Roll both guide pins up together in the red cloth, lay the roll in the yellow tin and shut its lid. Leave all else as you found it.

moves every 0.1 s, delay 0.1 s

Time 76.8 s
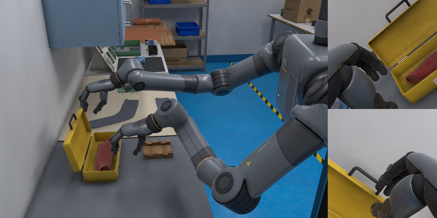C526 R429629522463593496408462490020t517529623i525565624m506566624r486566621e555613546 L469649482468595501595532497050t517486623i527420625m506420624r484420621e544627399

R476498481500501501500t500498501i500501501m500499501 L527490487e510504485
R482502487m500500501 L519494491e507503491
R490504493 L512497495
R496502498t500499500
hold
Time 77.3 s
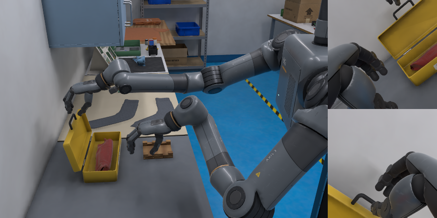C526 R419627512461592496408461491019t517529624i525565625m506565625r486566621e546607536 L482644476469595501595531498050t517487623i527420625m506420624r484420621e549629391

hold
hold
R498502500
R496506501
R493511501
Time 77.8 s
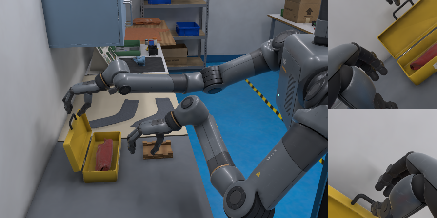C526 R418628512461592496408461491020t517529623i525565625m506565625r486566621e546607535 L483644476469595501595531498050t517487623i527420625m506420624r484420621e549629391

R491515502t500502500i500496499m500496499r500497500
R491515501i500497499m500498499r500496500
R493514501t500507499i500495499m500497499
R495510500t499500500i500501500m500501500
R497506501t500504499i500498500m500499500
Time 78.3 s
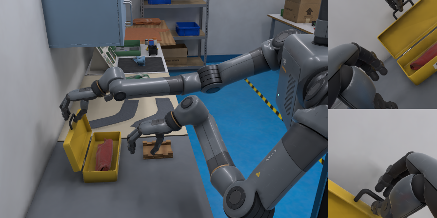C526 R413635513461592496408461491014t517531623i525562624m506563624r486562621e543604530 L483644476469595501595531498050t517487623i527420625m506420624r484420621e549629391

R499502500t500499501i500500501
Rt500503500i500498500m500499500
Rt501509497i500495498m500497499
Rt500499500i500501500m500499500
Ri500502501
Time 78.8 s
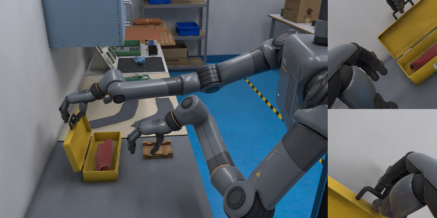C526 R413637513461592496408461491008t517535623i525559624m506561624r486562621e542604529 L483644476469595501595531498050t517487623i527420625m506420624r484420621e549629391

R502498500t500495502m500501501
R506498500500500501500t500498501
R513499501499500502500
R520500503499500503500
R528500504500500505500
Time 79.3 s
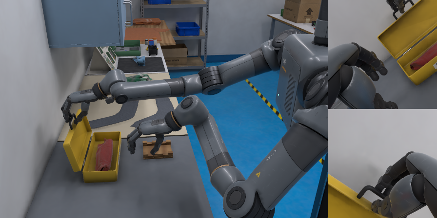C526 R415636513460591496409459491013t517532624i525561625m506561625r486562621e545607532 L483644476469595501595531498050t517487623i527420625m506420624r484420621e549629391

R535502504500500506500
R541506504499500507500
R545511504499500507500e546533519
R545517504500500507500
R544524503500500508500
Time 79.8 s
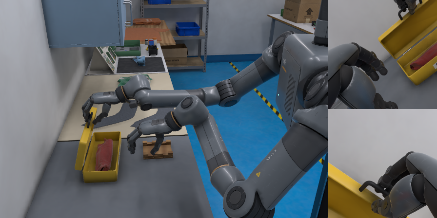C526 R434638515449586495414449492013t517532624i525561625m506561625r486562621e565625543 L483644476469595501595531498050t517487623i527420625m506420624r484420621e549629391

R540530503499500508500
R536534502499499508500
R530535502500499507500
R525535501500500506500
R518532501499500505500t500502499
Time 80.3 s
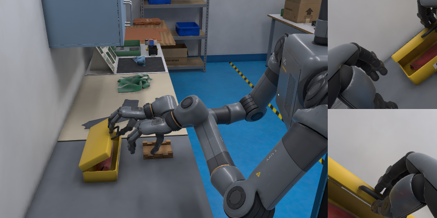C526 R455653517437578493423437492015t517530624i525562625m506561625r486562621e590640539 L483644476469595501595531498050t517487623i527420625m506420624r484420621e549629391

R513528500499500504500t500504499i500497499
R508521500500500503500
R505516500500500502500t500507498i500495498
R503511500500500502500t501508498i499493498
R502507500t501509498
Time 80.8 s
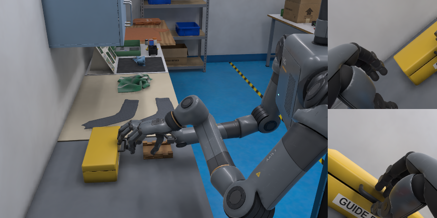C526 R461666517432573493428431493019t516528624i525565626m506561625r486562621e599644527 L483644476469595501595531498050t517487623i527420625m506420624r484420621e549629391

R501507499t501508498i499491497
R500507499i499489497
R500508499t501507498i499487496
R500508499501500499500t501504499i499490497r500498500
R500509499t501506499i499491498m500498500r500495500
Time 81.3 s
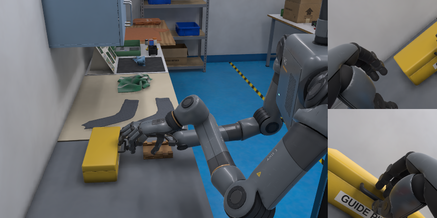C526 R461667517429570492430429493017t517532623i525569626m506561625r486562621e599645524 L483644476469595501595531498050t517487623i527420625m506420624r484420621e549629391

hold
R499509499m500498499
R499510499
hold
R498511499
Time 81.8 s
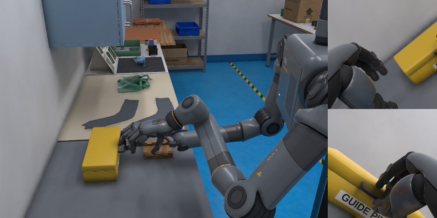C526 R462667517428569493431428493014t517534623i526571626m506559624r487557621e600645523 L483644476469595501595531498050t517487623i527420625m506420624r484420621e549629391

Ri499489498
Rt500502499i499490498m500501500
hold
Rt500501500
R498510499t500502499
Rt501504499i499488497
hold
R500508499t500501500i499489498r500502500
R503506499t500498500i499490498m500502500r500505500
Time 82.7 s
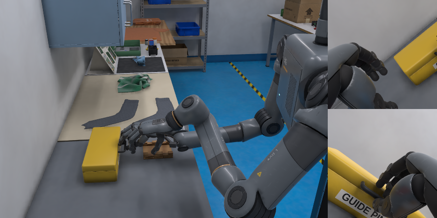C526 R462667517428569492431428493014t517535623i526572626m506560624r487557621e600645523 L483644476469595501595531498050t517487623i527420625m506420624r484420621e549629391

R507499500t500495501i500495499m500504501r500505500
R512490501t500493501i500502500m500504500r500505499
R519480503500500497500t500489500i501509500m500509500r499509499
R523473504501500495500t500486500i501513500m500513500r499513500 L501499501
R525469503501500493500t500483500i502516500m500516500r499515500
